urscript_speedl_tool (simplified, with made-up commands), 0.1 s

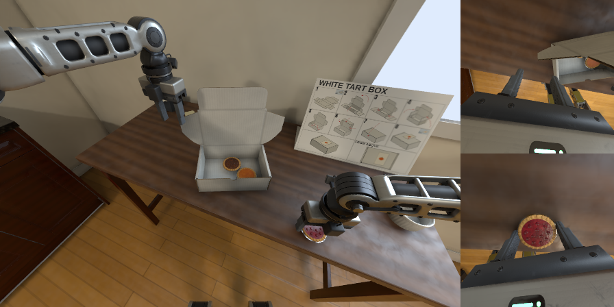R 246 479 159, 0 100 0, 100 0 -9, 73. L -180 269 417, 0 100 0, 93 0 -38, 55. Base. Head 0 46. Camera 494, 0 72 70, 100 0 0

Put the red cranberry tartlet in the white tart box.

right: speedl(in_tool([0.000, 0.000, 0.000, 0.00, 0.00, 0.00]), a=5)
right: rq_move(98)
left: speedl(in_tool([0.000, 0.000, 0.000, 0.00, 0.00, 0.00]), a=5)
left: rq_move(127)
set_base([0.000, 0.000, 0.00])
set_head([0.00, 0.00])
